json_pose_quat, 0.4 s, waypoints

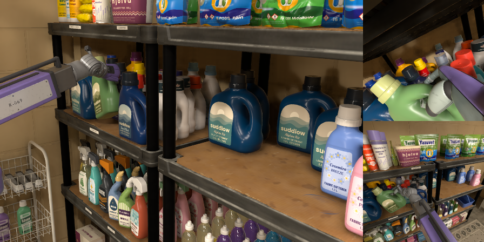R 706 -296 235, 79 44 -43, 51 -86 5, 9, tips 7 38 119, 20 67 123, 4 57 121, -12 62 118, -27 72 108. Camera -877 -749 467, 96 7 -26, 8 -100 1
{"arm": {"position": [0.706, -0.296, 0.235], "rotation": [0.121, -0.813, -0.236, -0.518], "gripper": 0.009, "thumb": [0.007, 0.038, 0.119], "index": [0.020, 0.067, 0.123], "middle": [0.004, 0.057, 0.121], "ring": [-0.012, 0.062, 0.118], "little": [-0.027, 0.072, 0.108]}}

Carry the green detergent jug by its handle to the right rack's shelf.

{"arm": {"position": [0.644, -0.244, 0.292], "rotation": [0.234, -0.715, -0.327, -0.571], "gripper": 0.000, "thumb": [0.019, 0.068, 0.102], "index": [0.020, 0.048, 0.117], "middle": [0.004, 0.052, 0.118], "little": [-0.028, 0.068, 0.108]}}
